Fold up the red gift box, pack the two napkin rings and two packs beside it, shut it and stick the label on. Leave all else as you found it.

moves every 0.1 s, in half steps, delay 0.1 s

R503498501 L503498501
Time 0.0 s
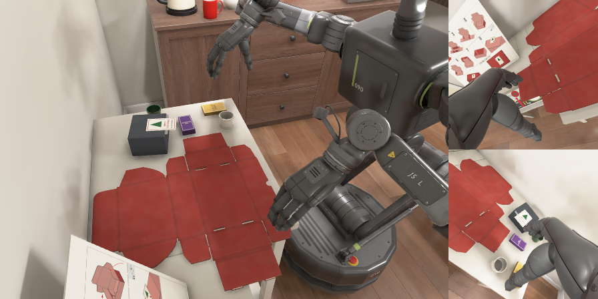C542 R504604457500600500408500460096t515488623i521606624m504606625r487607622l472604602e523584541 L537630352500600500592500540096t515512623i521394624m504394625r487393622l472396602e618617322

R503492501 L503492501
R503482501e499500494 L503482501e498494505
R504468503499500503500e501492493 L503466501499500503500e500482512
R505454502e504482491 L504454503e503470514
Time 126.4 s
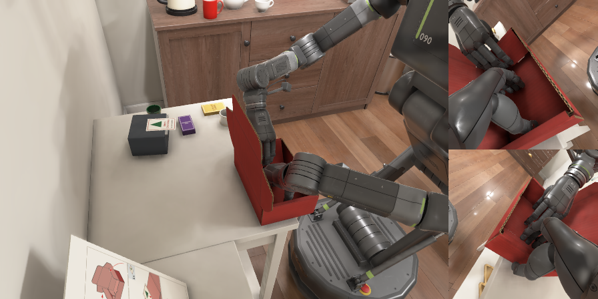C542 R526652417494600496527498404045t515520624i521580626m504579625r488577622l473579609e569609499 L534656382494600499523500403072t516497624i520410625m504409625r487407622l473409609e609603326

hold
Rr500501500
R497506499504500500500t500504500i500498500r500495500l500495500
R495514496509500500500t501509499i500496500m500498500
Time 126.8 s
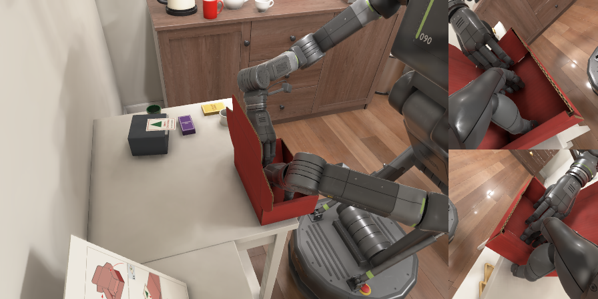C542 R526652417493600496527498404050t515515624i521580626m504579625r488580621l473581609e569609499 L534656382494600499523500403072t516497624i520410625m504409625r487407622l473409609e609603326

R497518495511500499500
R496514497507500501500t500506499i500496499m500497499r500497500l500498500
Rt500504500i500495500m500497500r500497500l500497500
R498502501i500496500m500497500r500497500
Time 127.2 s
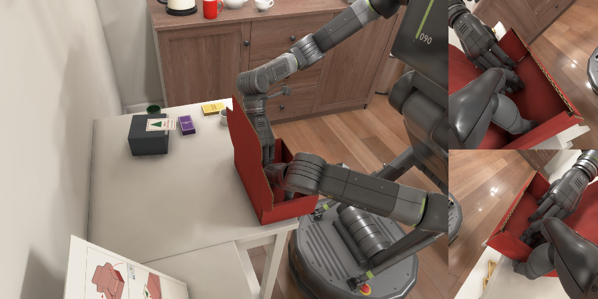C542 R526654417494600502527503404039t516523623i521577625m504577625r488574621l473576609e568609497 L534656382494600499523500403072t516497624i520410625m504409625r487407622l473409609e609603326

R497500504t500504500i500496500r500497500l500497500
R497500504t500506499i500495499m500496500r500497500l500497500
R497500504t500507499i500494499r500497500
R497498504t500508498i500494499m500496499r500499500l500498500
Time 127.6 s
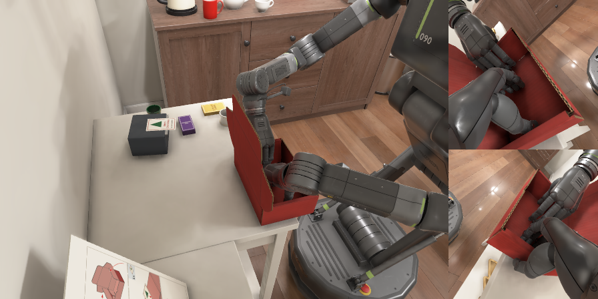C542 R526655417493600502527504404033t516526624i521574625m504574625r488571621l473572609e568609497 L534656382494600499523500403072t516497624i520410625m504409625r487407622l473409609e609603326

Rt500508498i500494499m500496499r500498500l500498500
R499496503t500509498i500494499m500496499l500498500
Rt500509498i500493499m500496500l500498500
R499496503t501510498i500492499m500496500r500498500
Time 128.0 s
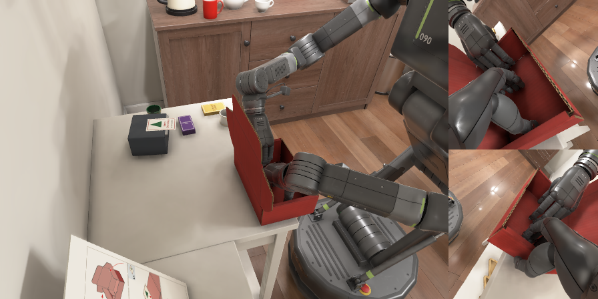C542 R525655418493600502527504404026t516530623i521571625m504571625r488570622l473570609e568609497 L534656382494600499523500403072t516497624i520410625m504409625r487407622l473409609e609603326

R499496503t501511497i500491498m500495499l500498500
R497494504t501513496i499490498m500494498r500497499l500498500
R497494504t501514496i499489498m500493498r500497499l500498500
R497492506t501515495
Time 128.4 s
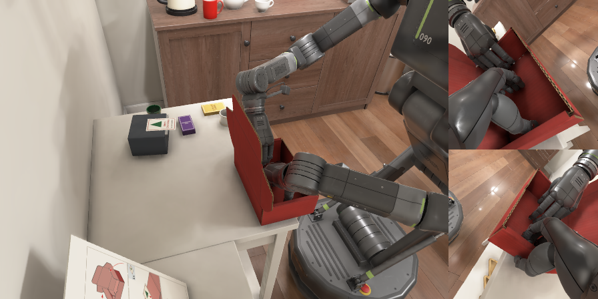C542 R525654418494600502527503404023t516532623i521570625m504570625r487568621l473567609e568609498 L534656382494600499523500403072t516497624i520410625m504409625r487407622l473409609e609603326

Rt501516495i500488497m500492498l500498500
R497492506t501517495i500486497
Rt501517494i500485496m500491497r500497499
Rt501518493i499485496m501490497l500499500
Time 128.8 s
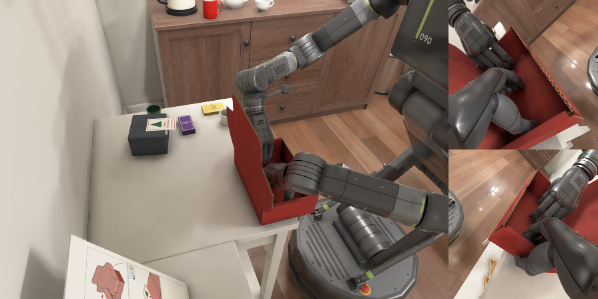C542 R525654419494600502527503404020t516534623i521569625m504569625r487568621l473566609e568609498 L534656382494600499523500403072t516496624i520410625m504408625r487407622l473409609e609603326

Rt501518493i499485496r500497500l500498500
R498492501t502519493m500492498r500499500
Rt502520492i500487496m500492498r500498500l500498500
Rt502521491i500486496m500492498l500498500
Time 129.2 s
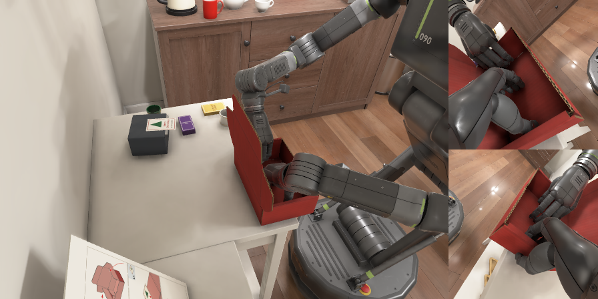C542 R525654420494600502527504404010t516538622i521563625m504564624r487565621l473564609e568609499 L534656382494600499523501403072t516497624i520410625m504409625r487407622l473409609e609603326

Rt502521490i500486495m500492497r500498500l500498500
R500494496500500500500t502522490r500498500l499498500
Rt502523489i499488495m500494498l499498500
Rt502524488i499487495r500498500l500498500
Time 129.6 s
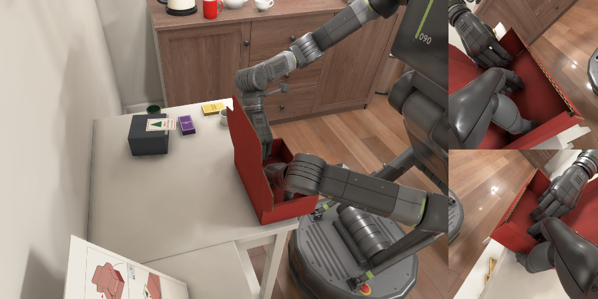C542 R524654420494600502527504404004t516540622i521559624m504560624r487562621l472560609e568609499 L534656382494600500523501403072t516497624i520410625m504409625r487407622l473409609e609603326

Rt503526487i499486495m501493498r501498500
Rt503527487i499485495m501492497r501497500l500498500
Rt503528486i499484494m500491497
Rt503529484i499483493r500497499l500498499
Rt503530484m500490496l501497499
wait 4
R503500496
R503506496t503529485i498484494l501499500
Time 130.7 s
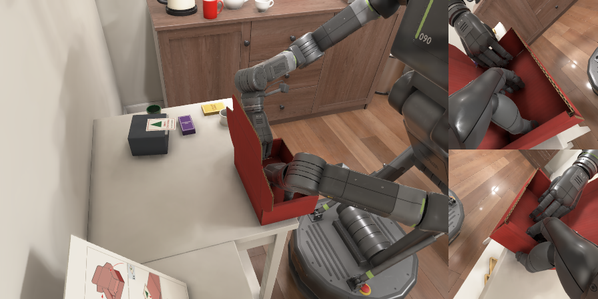C542 R525654420494600502527504404004t516540623i522558625m504559624r488560621l472558609e568608499 L534656382494600499523501403072t516497624i520410625m504409625r487407622l473409609e609603326

R503508496t502527487i498486495m501492496
R501508497t501520491i499490496m501494497r500499500
Rt500507498i500497499m500498500r500499500l500499500
Rt500500499i501500500m499500500r500501500l499500500
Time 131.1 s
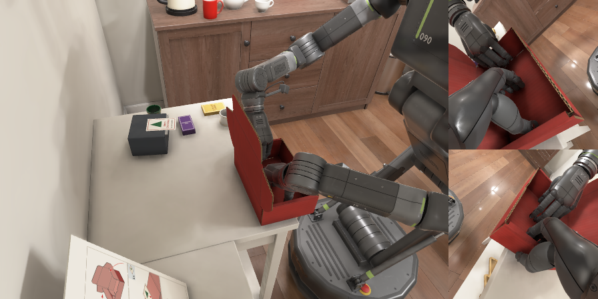C542 R525654420493600502527504404004t516539623i521558625m504559624r488559621l473558609e568609499 L534656382494600499523500403072t515497624i520410625m504409625r487407622l473409609e609603326

R501508497t500499500i501501500m499501500r500502500l500502500
Ri501502500m500502500r500503500
Rt500500499m500502500r500501500l500502500
Rt500499499i500503500m500503500r500501500l500503500
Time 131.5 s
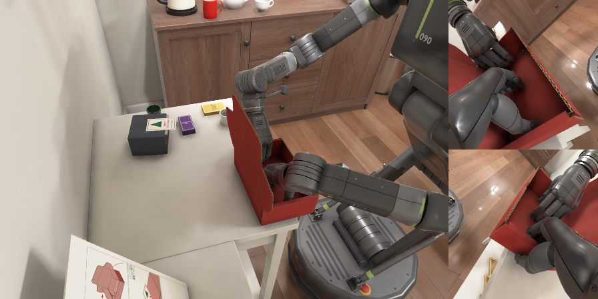C542 R525655419493600502527504404010t516536623i522560625m504561625r488562621l473560609e568609498 L534656382494600499523500403072t515497624i520410625m504409625r487407622l473409609e609603326

R502498499t500498500i500503500l500504500
R502490499499500498500t500497500i500503500m500502500r500502500l500504500
R502468499495500498500t500493501i499504500m500504500r500504500l500507500
R500444500490500499500r500504501
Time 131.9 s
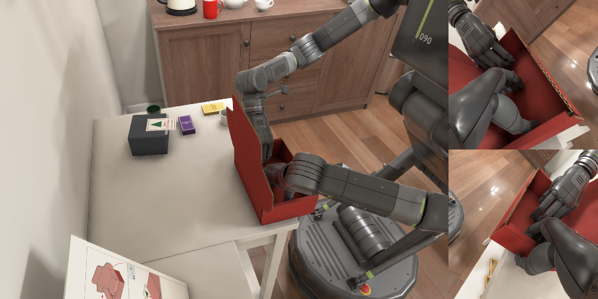C542 R525653419494600501527502404017t516532623i522564625m503564625r488564621l472566609e568609499 L534656382494600499523500403072t515497624i520410625m504409625r487407622l473409609e609603326

R499428503486500496500t499492501i499505500m500506500r500506501l500507500
R498424508485500494500t499495501i500503501m501503501l500503500
R491438528480500493500t500493501i500506501m501505501r500506500l500505500
R483460544476500493500
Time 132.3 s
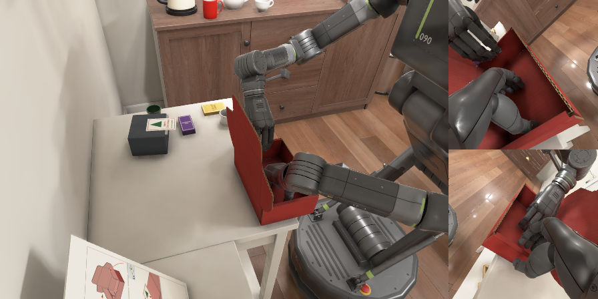C542 R525640420496600492527493404029t515525624i521569625m504569625r488569622l472571609e567607502 L534656382494600499523500403072t515497624i520410625m504409625r487407622l473409609e609603326

R486496537483500494500t500497500m500503500
R493522516
R498530501
R501524497
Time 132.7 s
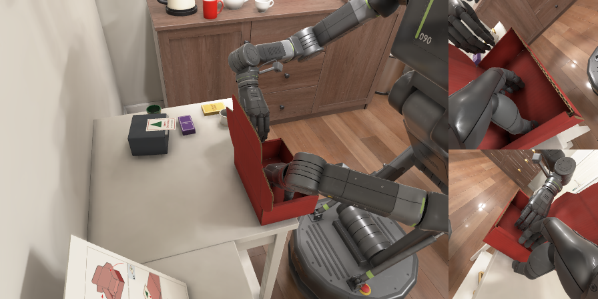C542 R523639426500598481527482405037t515521625i521573626m504572625r488573621l472575609e570607507 L534656382494600499523500403072t515497624i520410625m504409625r487407622l473409609e609603326

R500528500
R500532500
hold
hold
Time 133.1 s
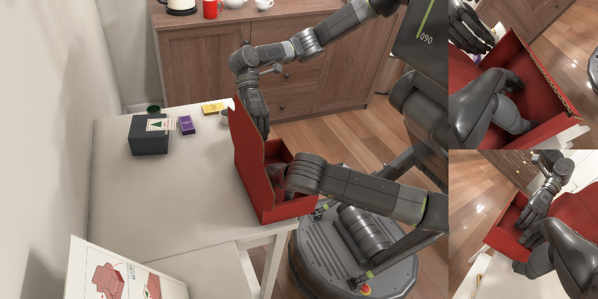C542 R523640425500598480527480406037t515521625i521572625m504572625r488573621l472575609e570607506 L534656382494600499523500403072t515497624i520410625m504409625r487407622l473409609e609603326

R500530500
hold
Ri499500501
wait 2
R498518501 L502518499499498503500
R498508501 L498514501498494508500e513502490
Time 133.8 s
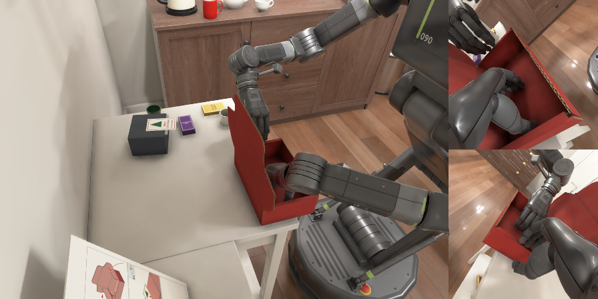C542 R523640425500598479527480406037t515521624i521572625m504572625r488573621l472575609e570607506 L534656382494600499523500403073t515497624i520410625m504409625r487407622l473409609e609603326

R499496498 L501500502496492509500
R499488498 L505480502496496509500
R504480500503504501500 L511450503t500501500i499498500m500499500
R514478501501508502500i501500500 L516422505500498504500t501500500m500500501r500501500
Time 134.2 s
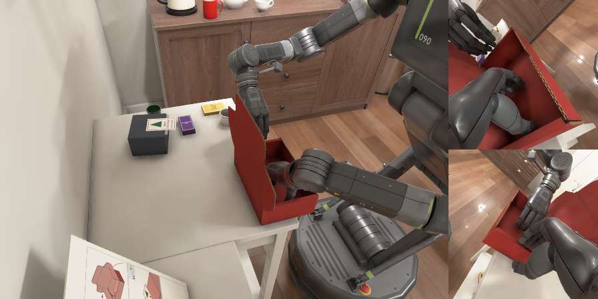C542 R523639425500598482526482405037t515521624i520573626m504573625r488573621l472575609e570607507 L534654382488599497527500404074t515498624i521409625m504409625r487407622l473409609e611603324

R529484502498516501500 L524410505501496502500
R538492502497520499500 L532420505503492501500t500497500i500503500m500503500r500502500l499500500
R542498502496522497500 L537446500505486502500t500495501i500504501m500501500r500503500
R542500502496524497500 L540478498510478501500t500487500i500509500m500503499r500505500l499502500
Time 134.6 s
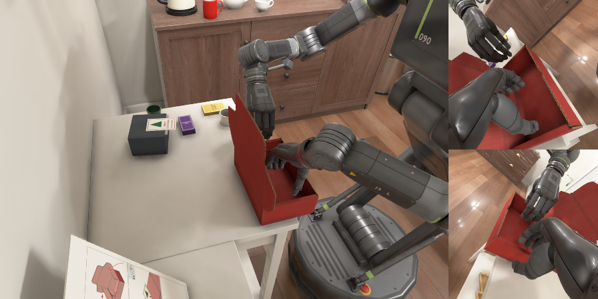C542 R529636426498598481514481403037t515521624i521573626m504573625r488573621l472575609e575608512 L540637383486599498532502405070t515496625i521411625m504410626r487409622l473411609e614598317

R542502502497524499500 L544496496512474500500t500497500i500503500m500504500
R542500502497524499500 L546500497512474500500t500493500i500505500r500505500l499502500
R542498502497524499500 L546500497512474500500t500501500i500501500r500501500l499497499
R542500502496524497500 L545500495513474502500t500498500i500504500m500505500r500505500l499498499
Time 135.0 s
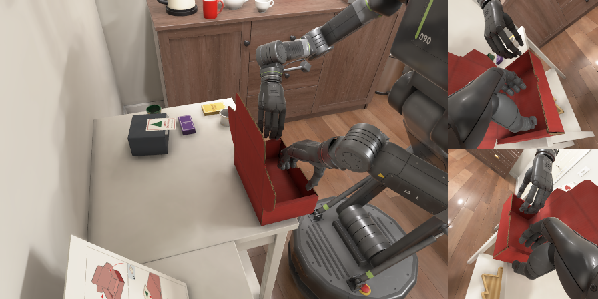C542 R536636426496598479499479402037t515521624i521573626m504573625r488573621l472575609e582610517 L547637382486599502546509412058t515488625i521417625m504414625r488414622l473417611e623600313

R542500502496522497500 L544500496513474502500m500505500l499498498
R542500502496522497500 L545500495513472502500t500497500i500505500m500505500r500505500l499501499
R540500503497524499500 L544500496512472500500t500497500m500505500r500504500l500504499
R540500503497524499500 L544500496512474500500t500492499i500504500m500502500r500506500l500506499
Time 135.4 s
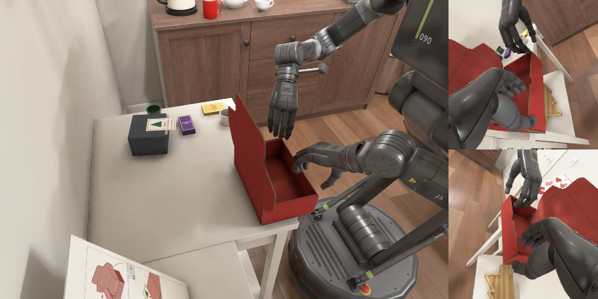C542 R544636426494597478484477404037t515521624i521573626m504573625r488573621l472575609e591612522 L556637382483598508561517423051t515486625i521421625m504419625r488419622l473417610e636601310

R542500502497524499500 L545500498512474500500t500499500i500502500m500502500r500502500l500500499
R540500503496524497500 L545500498511474503500t500496500i500505500m500505500r500505500l500503500
R540500503496524497500 L544500496511474503500t500497500l500504500
R540504498497522499500 L542504497510474501500t500499500i500501500m500502500
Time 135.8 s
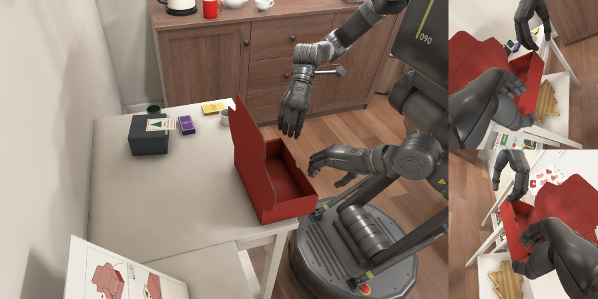C542 R552637427491597477468475409037t515521624i521573626m504573625r488573621l472575609e601615524 L565637381480597512574523437042t515482625i521426625m504424626r488425622l473421609e648602309

R541520487499514498500 L537522500507482501500t500490498i500505499m500503499
R535542476500506500500 L528544505t500499500i500501500m500502500
R520562478 L514562504t500494499i500503500m500503500
R505570488 L501568502t500503501i500498501m500500501
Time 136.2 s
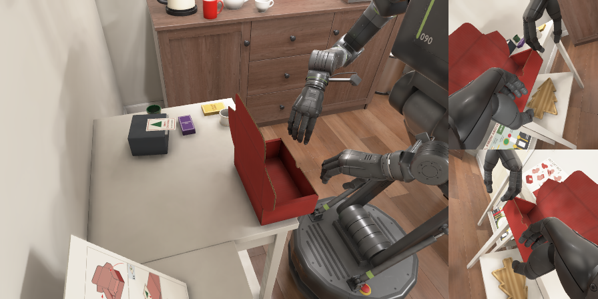C542 R560644423489597477460474412037t515521624i521573626m504573625r488573621l472575609e613620521 L572644382478596515580526446033t515476624i521429625m504428625r488427622l473425609e661604311

R490556494 L489556497
R476536495 L476538495
R454514487 L455514489
R436506483e454508471 L436504483
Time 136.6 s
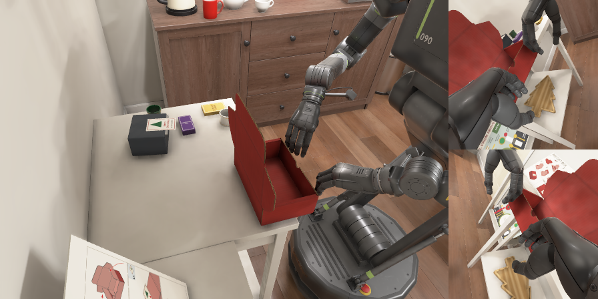C542 R556652422489597477460474412037t515521624i521573626m504573625r488573621l473575609e612621519 L568652381478596515580526445036t515478625i521428626m504427626r488427622l473425609e659607313

R424500478e446508464 L423500477
R422500479 L421500478
R422498479 L421498478
R422498479 L424498478
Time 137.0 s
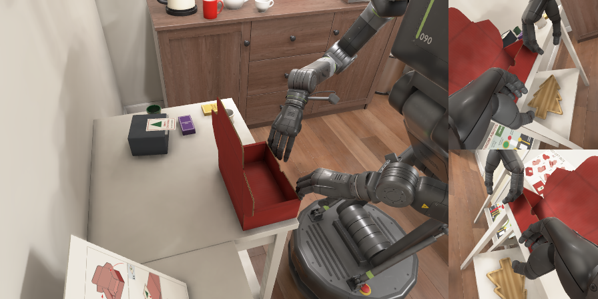C542 R543652418489597477460475412037t515521624i521573626m504573625r488573621l473575609e604622513 L555652377478597515580526445036t515478625i521428626m504427626r488427622l473425609e650607313

R424498478 L424498478
R427500479 L427500479
R436498483 L436498483
R447498486 L447498486500500500500
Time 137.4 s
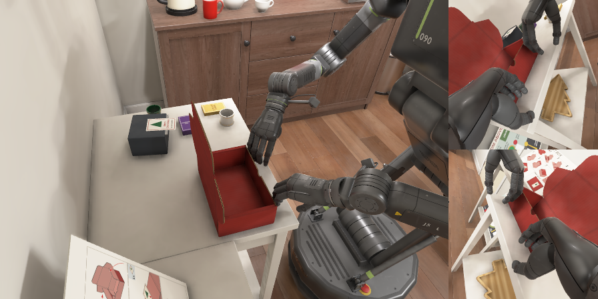C542 R528652414489597477460475412037t515521624i521573626m504573625r488573621l473575609e592621507 L540652373479597515580526445036t515478625i521427626m504427626r488427622l473425609e638606314

R460498490 L459498488
R470498492 L470498492
R484498495 L482498496
R495494498 L495492498
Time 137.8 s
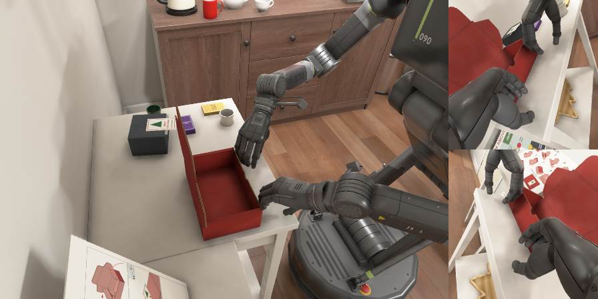C542 R520652412489597477460475412037t515521624i521573626m504573625r488573621l473575609e585619502 L531652371479597515580526445036t515478625i521427626m504427626r488427622l473425609e630605316

R522470506 L522470506
R542446513 L543446511
R539452513 L538454511
L519478505
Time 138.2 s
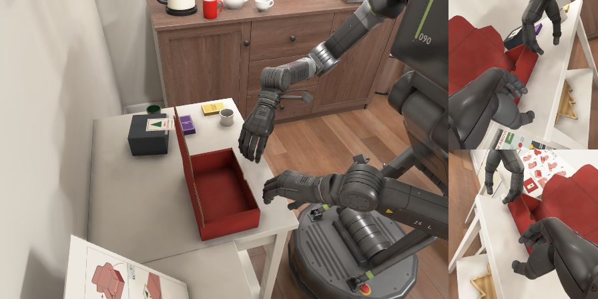C542 R525645413489597477460474412037t515521624i521573626m504573625r488573621l473575609e587619505 L537645372478597515580526445036t515478625i521427626m504427626r488427622l473425609e633604313

hold
hold
hold
hold
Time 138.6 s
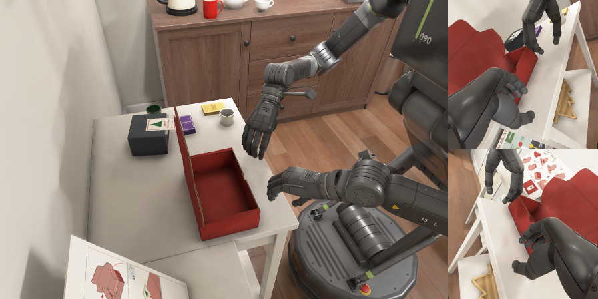C542 R525645413489597477460475412037t515521624i521573626m504573625r488573621l473575609e587619505 L537645372479597515580526445036t515478625i521427626m504427626r488427622l473425609e634604313

R503498501
R504496500 L502498503
hold
R503498501
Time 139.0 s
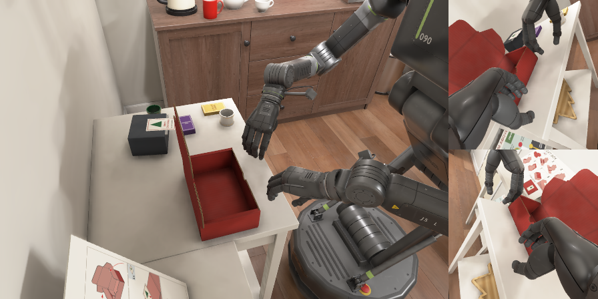C542 R526645413489597477460475412037t515521624i521573626m504573625r488573621l473575609e587619505 L537645372479597515580526445036t515478625i521427626m504427626r488427622l473425609e633604313

L500498500
R501498502
hold
R500482516501506497500 L508482489501494497500
R499454539502516492500e504496516 L518454471502484492500
R497430561504526486500 L530430456504476486500m500501500r500501500
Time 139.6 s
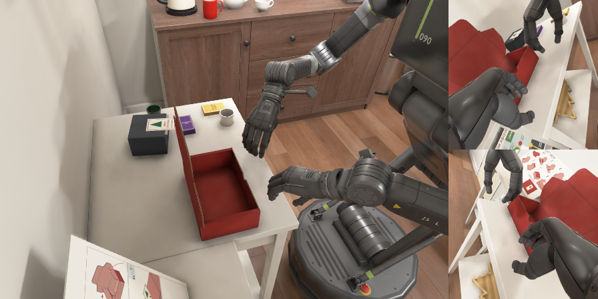C542 R526643415490597477457475413037t515521624i521573626m504573625r488573621l473575609e587619506 L538643371479597515581525448036t515478625i521427626m504427626r488427622l473425609e634603313

R500420569503528485500 L533420449506472485500
R498422570503528485500 L533420449504472486500
R498422570505528484500 L533420447503472485500
R497422568505528484500t500501500i500499500m500499500r500499500l500499500 L531422448505472484500t500499500i500501500l500501500
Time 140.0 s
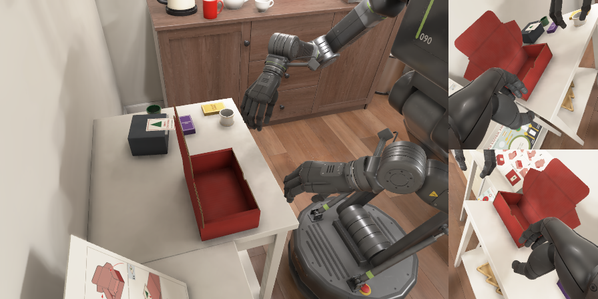C542 R526628429496598481440482422037t515521624i521573626m504573625r488573621l473575609e587616512 L545628361486598514592519464036t515479625i521427626m504428626r488427622l473425609e639597306

R497420568506528485500 L531422448505472484500
R497422568506528485500 L532422450505472484500
R497422568505528484500 L533420449503472485500
R498422570503526485500 L533422447504472486500r500501500
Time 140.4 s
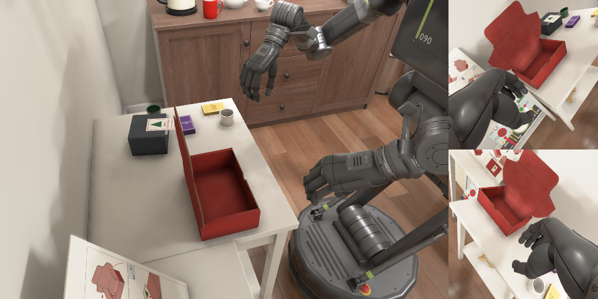C542 R525612442502599484424491435035t515522624i521572626m504572625r488572621l473574609e582610517 L551613351493599515598509484034t515478625i521428626m504428626r488427622l473426609e643588300

R496420571503528485500 L533420447506472485500
R499438556505522488500 L525438459505478488500
R499464531503512494500 L513464479501488493500
hold
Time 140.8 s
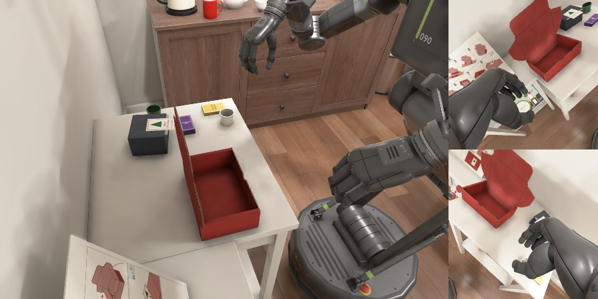C542 R525599455509599485414500449035t515522624i521572626m504572625r488572621l473574609e576602522 L557599341499598518600501501034t515478625i521428626m504428626r488428622l473426609e646578295

hold
L500500500
hold
hold
R500504500 L500502500
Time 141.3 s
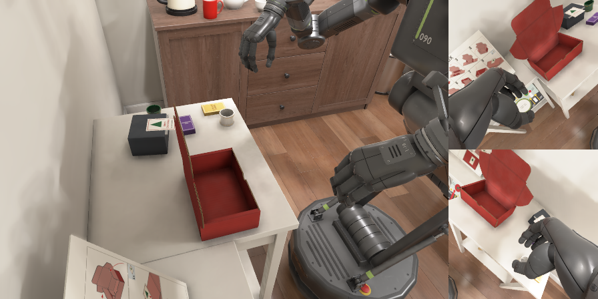C542 R525599455509599485414500449035t515522624i521572626m504572625r488572621l473574609e576602522 L557599341500599517600500501034t515478625i521428626m504428626r488428622l473426609e646578295

R500516500e498510505 L500514500e498516501
R500532500e497520515 L500532500502500499500e497534499
R500548500e496530521 L501548502e497550499
R498556501e499532523 L498556501e499552498
